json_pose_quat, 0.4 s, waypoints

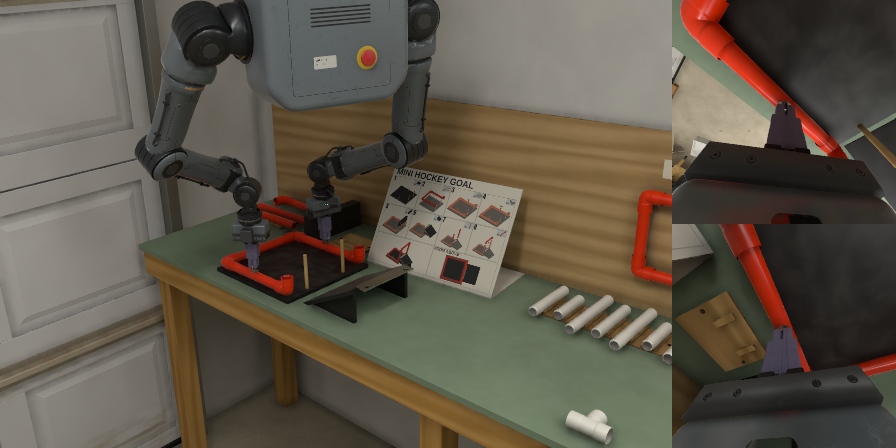R 441 -190 68, 0 0 -100, -9 100 0, 2. L 359 74 69, 0 0 -100, -61 -79 0, 2. Base. Camera -1390 665 873, 84 -41 -36, -45 -89 -4
{"right": {"position": [0.441, -0.190, 0.068], "rotation": [0.001, 0.045, -0.999, 0.002], "gripper": 0.002}, "left": {"position": [0.359, 0.074, 0.069], "rotation": [0.000, 0.946, -0.323, 0.000], "gripper": 0.002}, "base": [0.000, 0.000, 0.000]}

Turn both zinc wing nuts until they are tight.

{"right": {"position": [0.440, -0.189, 0.068], "gripper": 0.041}, "left": {"gripper": 0.041}}
